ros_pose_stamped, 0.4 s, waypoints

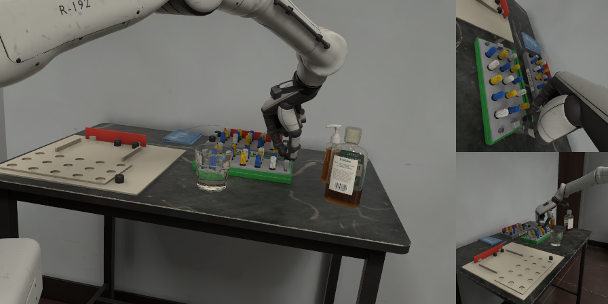R 655 -594 808, 9 -29 -95, 95 31 0, 4, tips 20 48 176, 22 84 178, 9 62 97, -14 58 87, -30 57 78. Base. Camera -288 -203 1078, 93 -24 -27, -22 -97 9
pose: {position: {x: 0.6554, y: -0.5937, z: 0.8078}, orientation: {x: 0.581, y: 0.800, z: -0.091, w: 0.123}}
gripper: {position: 0.0038}
thumb: {thumb_x: 0.0199, thumb_y: 0.0481, thumb_z: 0.1764}
index: {index_x: 0.0222, index_y: 0.0838, index_z: 0.1783}
middle: {middle_x: 0.0086, middle_y: 0.0624, middle_z: 0.0972}
ring: {ring_x: -0.0145, ring_y: 0.0581, ring_z: 0.0866}
little: {little_x: -0.0304, little_y: 0.0574, little_z: 0.0784}
base: {forward: 0.0000, left: 0.0000, turn_left: 0.000}

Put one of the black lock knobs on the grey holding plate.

pose: {position: {x: 0.6554, y: -0.5937, z: 0.8018}, orientation: {x: 0.581, y: 0.800, z: -0.091, w: 0.123}}
gripper: {position: 0.0000}
thumb: {thumb_x: 0.0201, thumb_y: 0.0521, thumb_z: 0.1754}
index: {index_x: 0.0228, index_y: 0.0807, index_z: 0.1773}
middle: {middle_x: 0.0085, middle_y: 0.0624, middle_z: 0.0971}
ring: {ring_x: -0.0148, ring_y: 0.0584, ring_z: 0.0860}
little: {little_x: -0.0291, little_y: 0.0565, little_z: 0.0792}
